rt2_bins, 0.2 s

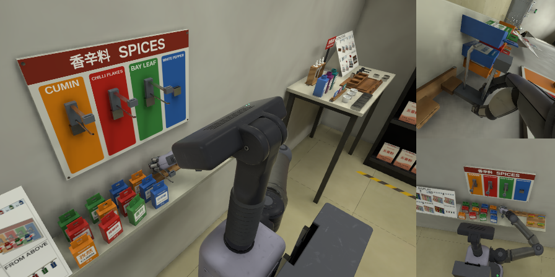R 527 -124 874, 87 0 -50, 0 100 0, 25, tips 12 19 105, 20 57 105, 6 57 106, -9 34 55. Base. Camera -95 290 1522, 53 -61 -58, -73 -68 4

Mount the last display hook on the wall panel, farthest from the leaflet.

0 128 128 128 128 128 128 224 128 132 127 128 128 128 128 128 127 128 128 127 128 128 128
